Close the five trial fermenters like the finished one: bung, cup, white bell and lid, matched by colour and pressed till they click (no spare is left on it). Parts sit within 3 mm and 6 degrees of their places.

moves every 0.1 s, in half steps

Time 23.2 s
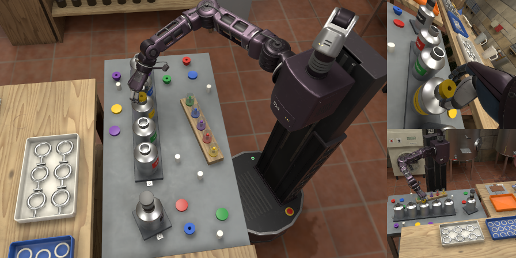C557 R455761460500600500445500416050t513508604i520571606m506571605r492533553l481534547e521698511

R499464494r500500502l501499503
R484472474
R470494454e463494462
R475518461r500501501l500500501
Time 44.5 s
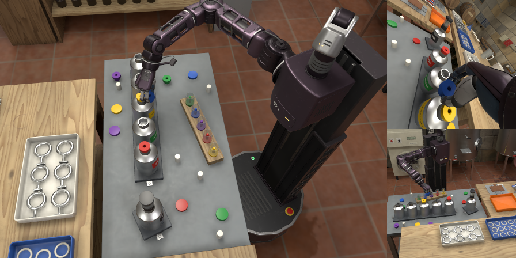C557 R464748453500600499460499408034t513514604i520561605m505561605r491536547l482535543e523694513

R463498605502516499500
R463500605500516500500
R463504605501516502500
R467508599503514501500
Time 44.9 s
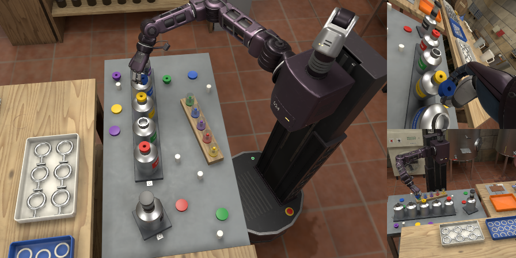C557 R455749476500600500450500414034t513514604i520561605m505561605r491536547l482535543e527695516

R470512587502512499500t501513498i499493499m500493498
R476514568500508500500t501515498
R483516545501506502500t501516497i499492498
R491512524t501513498i500493499
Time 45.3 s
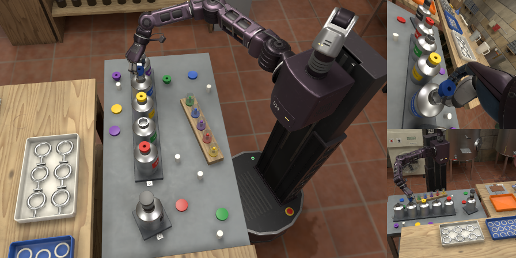C557 R451752489500600500445500416034t513514605i519561605m505561605r491536547l482535543e526696515

R498506510t500511498i500494498m501495498
Ri499495499
Ri499495499
Rt501511498
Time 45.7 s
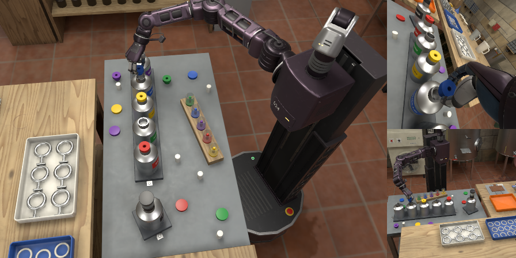C557 R450753489500600500445500417034t512514604i520561605m506561605r491536547l482535543e526696515

hold
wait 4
R502498495
hold
hold
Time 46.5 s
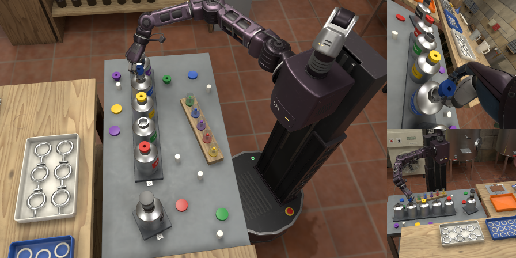C557 R450753489500600500445500417034t512514604i520561605m506561605r491536547l482535543e526696515

hold
R504514498
R505530496t502511499m499494499
R505536496
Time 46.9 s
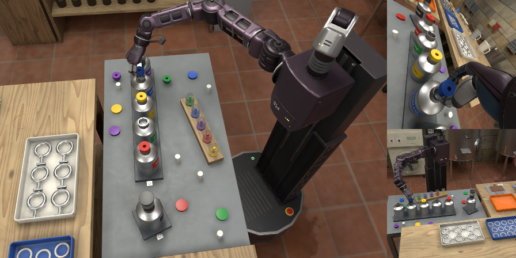C557 R451756489500600500445500416035t512514604i520561605m506561605r491536547l482535543e526697515

R503532497
R502524499
R502516499e491498495
hold
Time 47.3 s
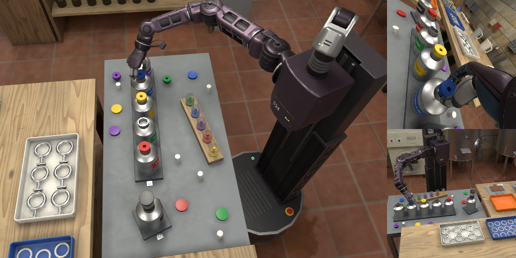C557 R451761489500600500445500417035t513513605i520561605m505561605r491536547l482535543e525698514

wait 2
Rt501510499i500496499m500496499
Rt500503500i500499500m500499500
Rt500499500i500501500m500501500
Rt500497500i500503500m500503500
Rt500495500i500505500m500505500
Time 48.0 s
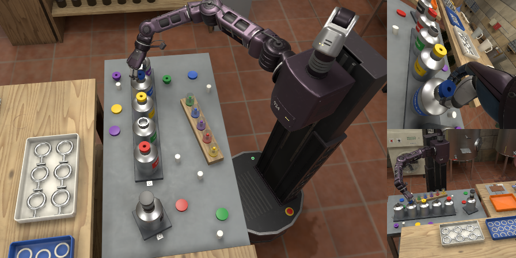C557 R451761489500600500445500417040t513510605i520563605m505563605r491536547l482535543e524698514

Rt500494500i500509500m500509500r500499504l500499503
Rt500498500i500507500m500507500r500499503
Rr500498506l501498505
R504496498m500501500r500500503l500499503
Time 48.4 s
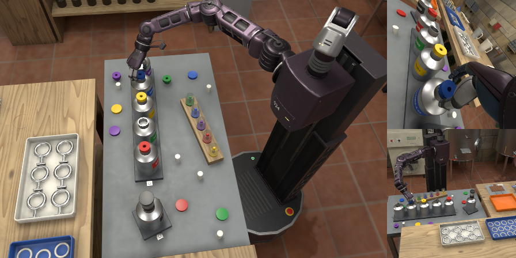C557 R451761489500600500445500417051t513507605i520570605m505571605r492534552l482533547e524698514

R504478498t500501500r500501503l500500502
R499462494r500500502l500500501
R483472473l500500501
R469494457l500500501
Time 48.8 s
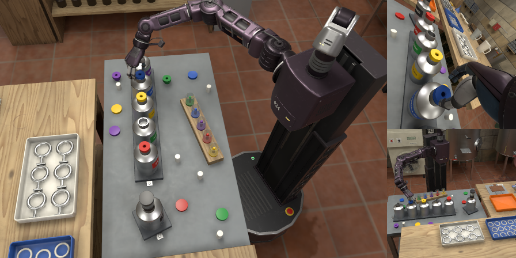C557 R449756486500600500445500416050t513508605i520571605m505571605r492534554l482533548e524697514

R474516463r500500501l500500501
R490530483r500500501
R501530497
R503524501500500500500r500499501l501500501
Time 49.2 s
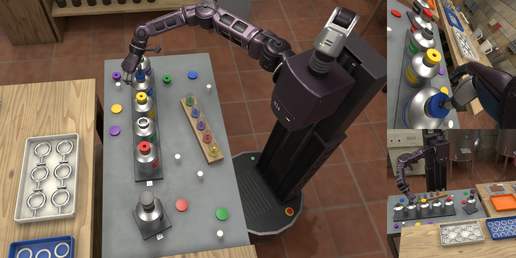C557 R446760482500600500445500417050t512507604i520571605m505571605r492534555l482533549e520698509

R503526501t500501500
Rt501501500
hold
Rt502502501
hold
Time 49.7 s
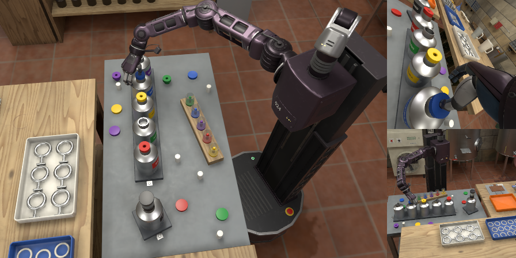C557 R446760482500600501445501417051t512507604i520571605m505571605r492534556l482533550e519698508

R501506502t502495501i500506500m500506500
R501480502t502494501
R519462498t502492501i500505500
R556462492498498501500t500492500
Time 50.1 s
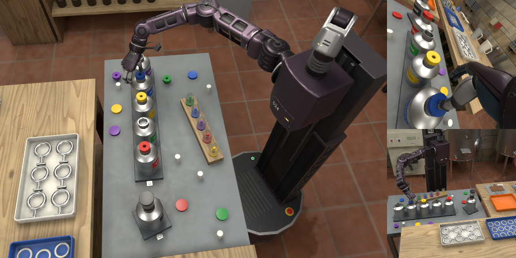C557 R448756482501600501445501416062t514501605i520576605m505576605r492534556l482533550e521697511

R591476487498496501500t499498500
R605492484498494501500
R608504481498492501500t499502500e581512551
R606512477500492500500e578518541
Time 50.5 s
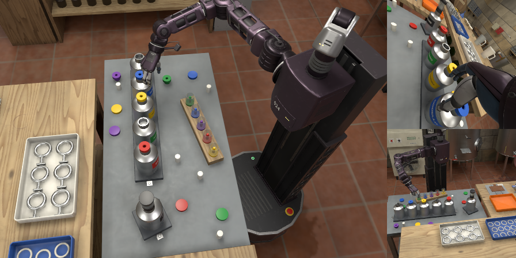C557 R469755479499600500449500414063t513501605i520577605m505577605r492534556l482533550e537697523

R607518475499492498500e575522534
R606520473499492498500e571514529
R605526469499490498500e563510522
R601532466499490498500
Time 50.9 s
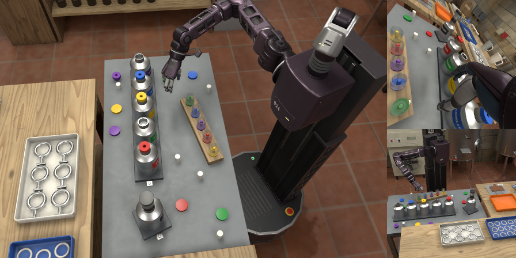C557 R490760474500600500454500411062t513502605i520577605m505577605r492534556l482533550e552700529

R598536464499492498500
R592544462499492498500
R582552462500492500500
R561558465500494500500
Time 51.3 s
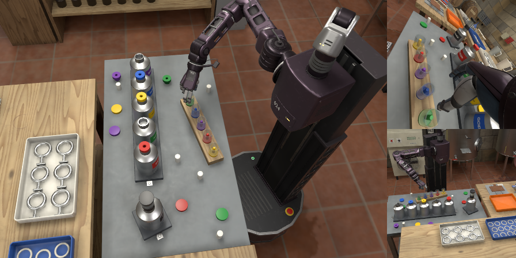C557 R508769467500600500459500409062t513502605i520577605m505577605r492534556l482533550e559700531

R539554475
R519544484
R507528492500498500500
Re486492498
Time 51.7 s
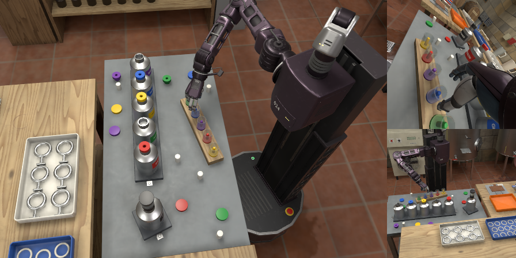C557 R512777465500600500460500408062t513502605i520577605m505577605r492534556l482533550e556700531

R501502497
hold
hold
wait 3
R498502496
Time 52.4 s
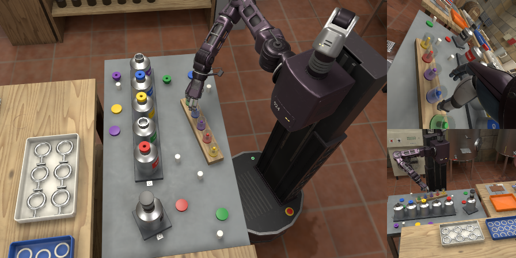C557 R512777465500600500460500408062t513502605i520577605m505577605r492534556l482533550e555699530

hold
hold
hold
R501530497502500499500t500502500i500496500m500495500
